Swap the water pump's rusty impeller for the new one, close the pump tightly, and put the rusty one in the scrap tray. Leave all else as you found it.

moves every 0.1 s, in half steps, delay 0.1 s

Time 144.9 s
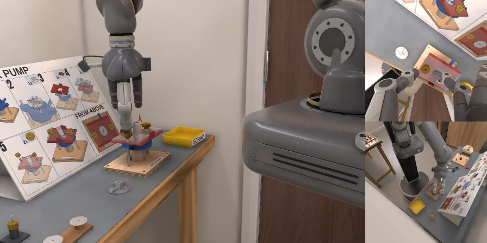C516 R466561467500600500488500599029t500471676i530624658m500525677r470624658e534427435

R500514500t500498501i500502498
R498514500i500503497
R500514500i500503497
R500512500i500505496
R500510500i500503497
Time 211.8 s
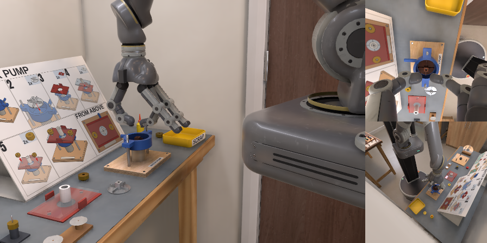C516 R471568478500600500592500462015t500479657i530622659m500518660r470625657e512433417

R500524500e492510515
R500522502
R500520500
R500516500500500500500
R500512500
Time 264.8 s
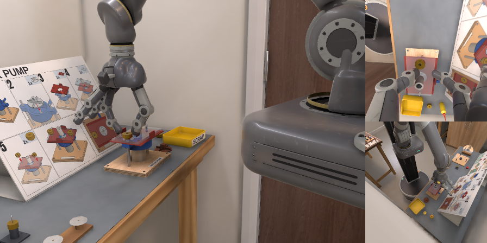C516 R464566473500600500408500538028t500473676i530624657m500524678r470625657e524431431

hold
R500502498
R498500488
R497500477
R495500469
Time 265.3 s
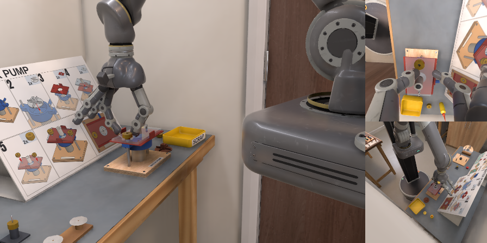C516 R464566472500600500408500538029t500472676i530624657m500525678r470625657e524430431

R489500464t500501500
R479500466
R469500475t500505499
R468500483t500507499
R478498484t500509498
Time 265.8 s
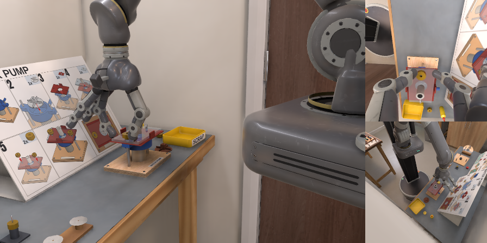C516 R461566465500600500408500538035t500466677i530624657m500525678r470625657e523430428

R526498476t500509498
R570498468t500508498
R559498487t500501500
R518500513t500498500
R493504529t500497501
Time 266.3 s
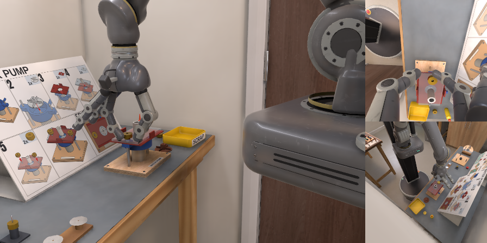C516 R469566460499600500408499538026t500475675i530624657m500525678r470625657e528426425

R496502536
R511500536
R517502531t500499500
R518502527m500495499
R512500524m500494499
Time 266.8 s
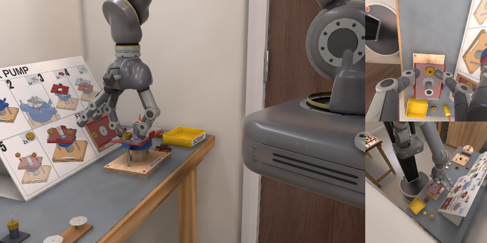C516 R469566467499600500408499538034t500473676i530624657m500530679r470625657e528427428

R482500526m500494499
R452500525m500498500
R459502506m500501500
R482500483m500501500
R495496469
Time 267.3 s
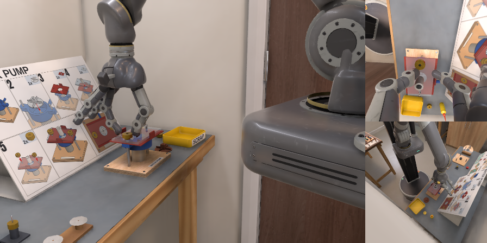C516 R464567472500600500408500538029t500472676i530624657m500525678r470625657e524430431

R490498462
R479500466
R471500475t500506499
R470500483t500508499
R478500482t500510498
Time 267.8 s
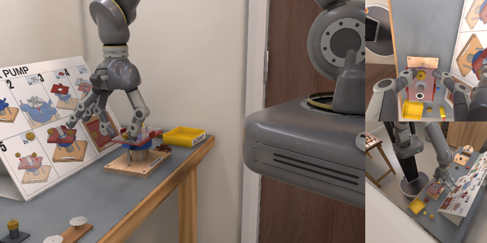C516 R460566464500600500408500538035t500466677i530624657m500525678r470625657e522430427

R526500476t500510498
R572500469
R559498487t500499500
R518498513
R495502530
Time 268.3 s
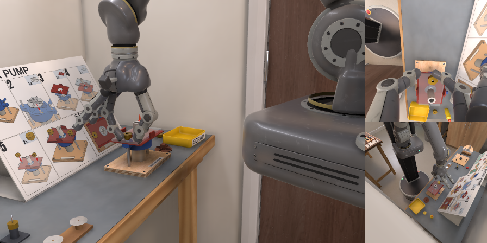C516 R468566459499600500408499538026t500475675i530624657m500525678r470625657e528426424

R494502536500498498500t500498500
R493500531500490500500
R488500524500474500500
R490502511500446500500
R496500501500420500500
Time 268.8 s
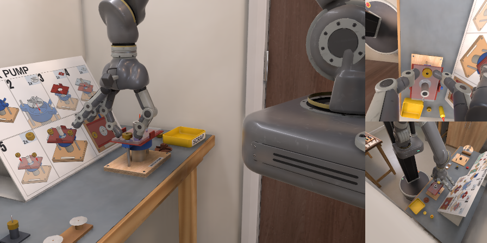C516 R465566466499600500403500523030t500472676i530624657m500526678r470625657e527428430

R500498500500408500500
R500500500500408500500
R500500500500416500500
R500500500500428500500
R500500500500458500500
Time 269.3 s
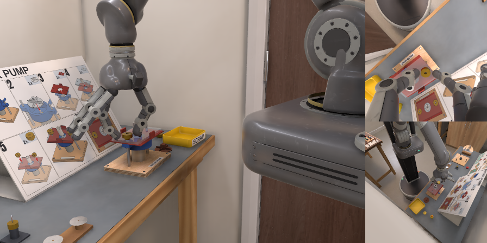C516 R465566466500600500417500444030t500472676i530624657m500526678r470625657e530429435

hold
hold
hold
hold
hold
hold
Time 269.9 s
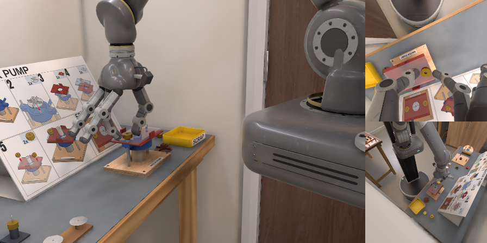C516 R465566466500600500424500434030t500472676i530624657m500526678r470625657e530429435

Rt500504500m500495500
hold
R500500500500502500500t500504500m500495500
Rt500499500m500495500
R500500498500504500500t500501500m500498499
R500500500500514500500t500505499i500497502m500492497r500497503
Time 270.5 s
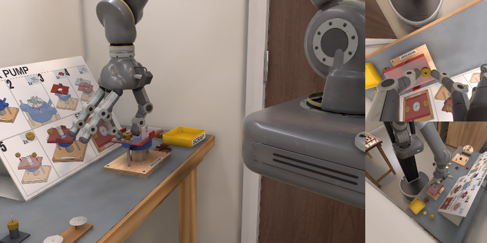C516 R465566466500600500424500435023t500474676i530624657m500521679r470625657e530429435

R502500500500552500500t500510497i500493506m500487495r500493506
R500500500500588500500t500512496i500492506m500483493r500493506
R500500500500604500500i500492506r500492506
R500500502500608500500i500492506m500483494r500492506
R500500502500608500500i500492505m500484494r500492506
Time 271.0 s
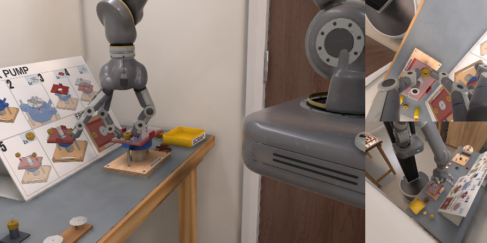C516 R465566466500600499400500498018t500477675i530615664m500519677r470616664e528429431

R500500500500608500500i500492505r500492505
R500500500500610500500t500511496i500492505r500492505
R502500500500612500500i500493504r500492505
R502502500500612500500i500493504r500492505
R500502500500612500500i500493504r500493504
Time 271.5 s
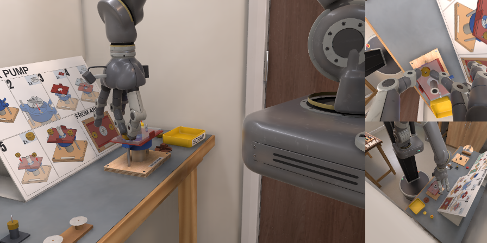C516 R466566467500600500459500591016t500478675i530603672m500518677r470603673e523428423

R498504500500580500500t500508498i500494503m500487496r500496502
R500506500500532500500t500503499i500498502m500494498r500500499
Rt500501500i500505498m500496499r500504497
Ri500509495r500508495
Ri500508495m500496499r500508496
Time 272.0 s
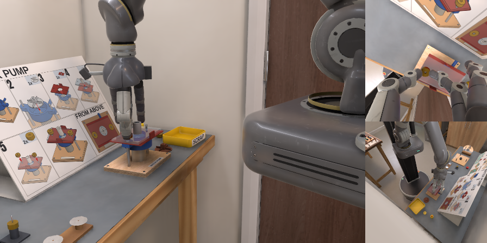C516 R466565467499600500493500600015t500478674i530603673m500517677r470603672e521428421

Rt500501500i500501500m500498500r500501500
R500506498500500500500t500499500i500494504m500501500r500494503
Rt500498500i500493504m500502500
R500506500500500498500t500497500m500503500
R500504500t500496500m500503500
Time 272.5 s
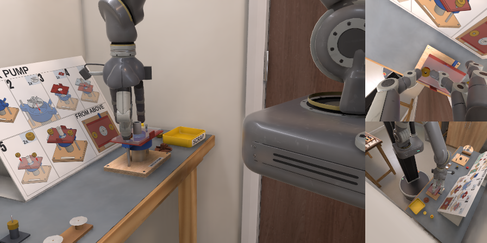C516 R466566466499600500494500600019t500477674i530600674m500519677r470601673e521428421

R500500500500498500500t500492501i500509495m500508501r500509495
R500494500t500491501i500516490m500509500r500517490
R500486500t500494501i500516490m500506500r500519488
R500474500500492500500t500498501i500515489m500503500r500514490
R500462500500484500500i500510492r500508493
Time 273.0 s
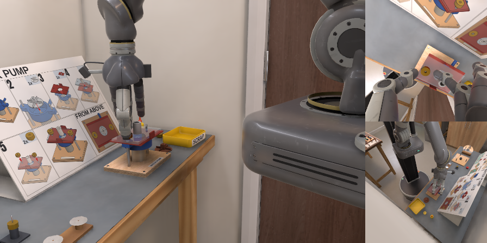C516 R465563466500600500491500600037t500468675i530617663m500528677r470619662e523427420

R502450510500470500500i500507494r500505496
R506444523500454500500
R513452549500440500500i500502498r500502498
R517462573500428500500
R522480592500424498500i500501499
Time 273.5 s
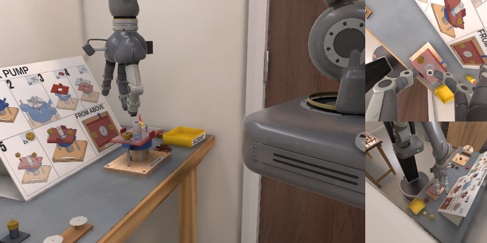C516 R468549476499600500446499584036t500469676i530624657m500529678r470624657e530424423

R524494605500424498500
R525500609500424500500
R525500613500424500500
R527502612500424500500
R525506609500424500500e502536567
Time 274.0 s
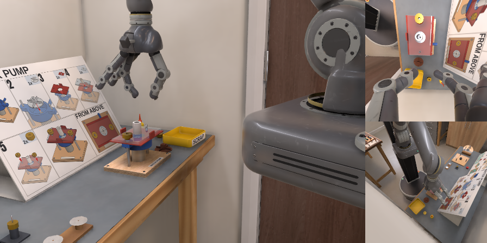C516 R475549506500600499404500527036t500469676i530625657m500529678r470624657e531432441

R524520603502422500500
R521542588502422500500
R516568565502422502500
R511590546502420502500
R507598533502426500500
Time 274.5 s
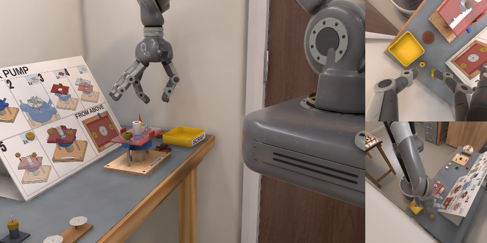C516 R480560527500600499408499460036t500469676i530625657m500529678r470624657e532442456

R504594525502436500500
R503574519502448502500
R502550510502466502500
R501526504502482502500
R500510500
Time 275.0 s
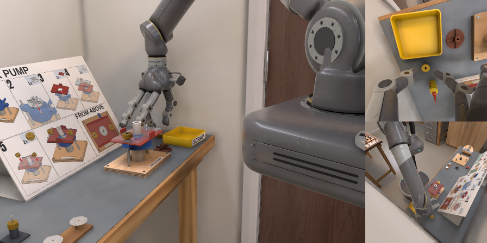C516 R481580532500600499438499422036t500469676i530625657m500529678r470624657e532456469

R500500500502500500500
hold
R500500500
hold
hold
hold
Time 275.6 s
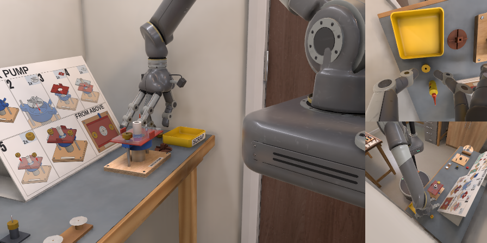C516 R481581532500600500439500421036t500469676i530625657m500529678r470624657e532456469

R500502500500498498500
R500506500
R500512500
R500516500
R500518500
R498518500
